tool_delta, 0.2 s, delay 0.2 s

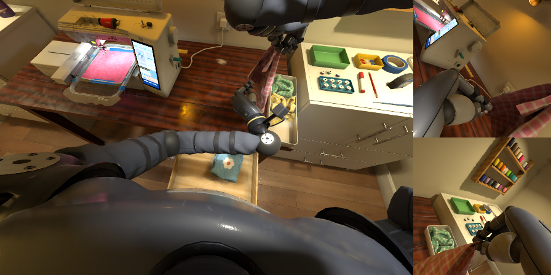R 200 256 404, 33 92 22, 77 -39 51, 0, tips 15 49 123, 23 56 127, 4 45 124, -12 47 121, -27 49 109. L 153 374 374, 40 12 91, 91 5 -40, 0, tips 13 -54 121, 22 -48 125, 2 -49 126, -12 -47 122, -28 -49 110. Base. Camera 802, 0 91 42, 100 0 0

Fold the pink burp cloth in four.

R500500500499508482500t505534480i496475488m501492496r500500500 L506487499491491519500t507472483i497521488m503513492r500500500l500500500 B500500500
